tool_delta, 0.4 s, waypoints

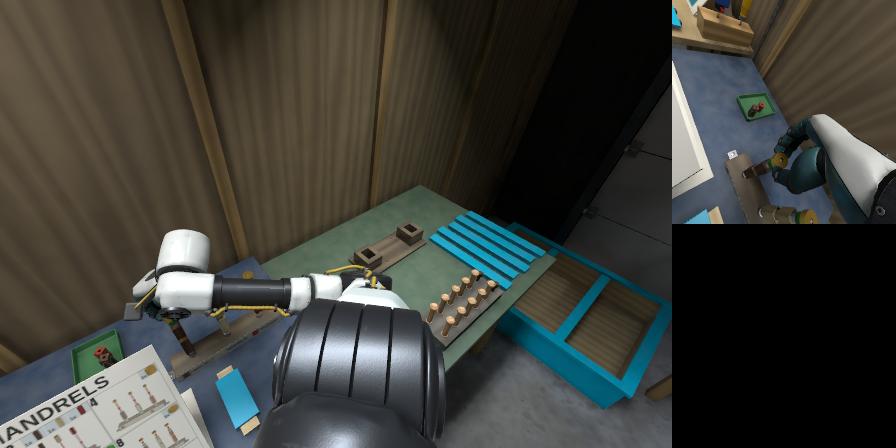R -353 552 363, -1 100 0, -95 -1 31, 17, tips 14 30 124, 24 60 126, 6 62 125, -10 42 56, -22 40 51. Base. Head -79 40. Camera 1559, 0 64 77, 100 0 0

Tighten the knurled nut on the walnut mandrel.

R500500500500500589485t502513497i498492497m500492497r500502499l500501499 B500500500 E501500
